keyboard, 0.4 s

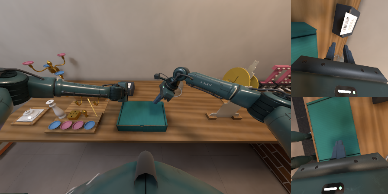R 60 395 409, -51 86 2, 3 0 100, 0. L -119 406 518, 11 59 80, 2 -81 59, 26. Base. Head 0 41. Camera 527, 0 66 75, 100 0 0

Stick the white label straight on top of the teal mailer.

L> a33 f25 w26 i3 q2 j2
